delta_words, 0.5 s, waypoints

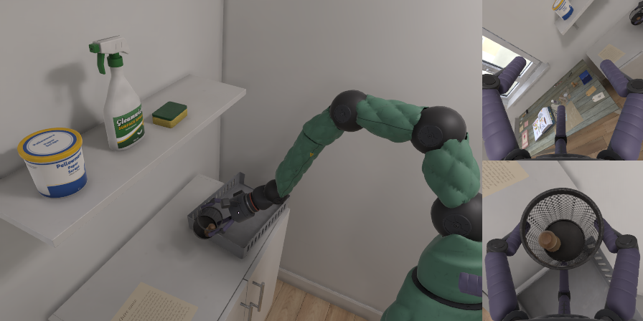R -53 829 803, -82 57 -1, -52 -73 45, 91. L 204 278 167, -81 30 51, 58 28 76, 102. Camera 987, 3 58 81, 100 -6 0

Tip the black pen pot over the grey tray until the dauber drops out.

R right 29 down 5 away 82 tipaway 20 ccw 10 tipleft 6 close 21 L right 0 tipaway 0
